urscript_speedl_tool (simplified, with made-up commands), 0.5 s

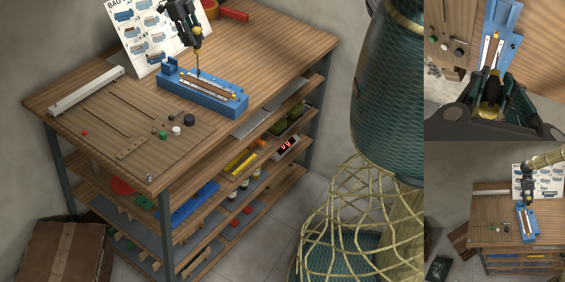R -60 1056 1571, 35 91 -23, 56 -1 83, 30. Base. Camera 1276, 0 70 71, 100 0 0

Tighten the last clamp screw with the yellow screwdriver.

speedl(in_tool([-0.005, 0.022, 0.002, 0.48, 0.00, 1.07]), a=5)
rq_move(255)
set_base([0.000, 0.000, 0.000])
